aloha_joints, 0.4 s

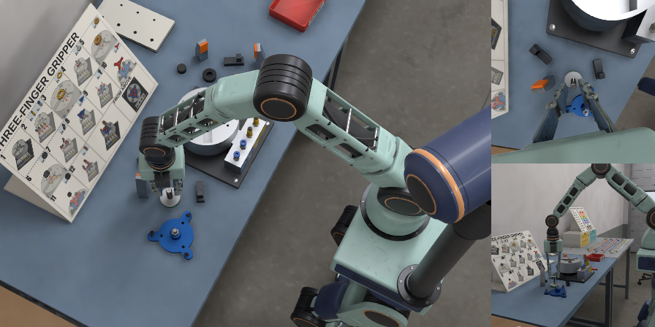R joints -10 43 8 100 -9 38 83, 518 143 71, 0 0 -100, -86 -51 0, 28. Torso joints 409. Base. Camera 49 682 1849, 17 -35 -92, -89 -47 1
[-0.179, 0.745, 0.141, 1.743, -0.155, 0.668, 1.440, 0.20, 0.409, 0.000, 0.000, 0.000]

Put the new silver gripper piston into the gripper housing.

[-0.180, 0.756, 0.138, 1.742, -0.156, 0.656, 1.441, 0.20, 0.409, 0.000, 0.000, 0.000]
